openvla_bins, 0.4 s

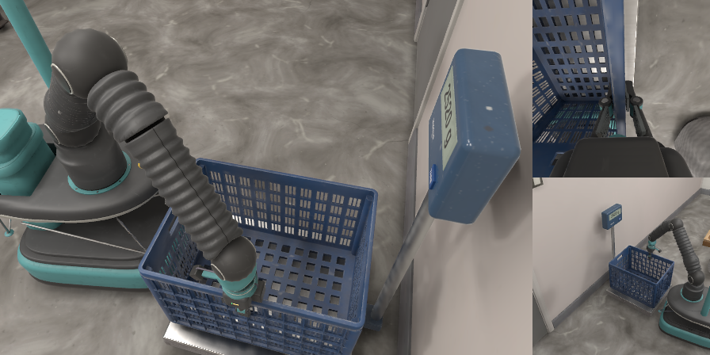R -45 286 839, 5 63 78, -26 76 -60, 10. Camera 1164, -3 -65 -76

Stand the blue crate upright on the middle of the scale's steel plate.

127 133 130 123 128 129 128
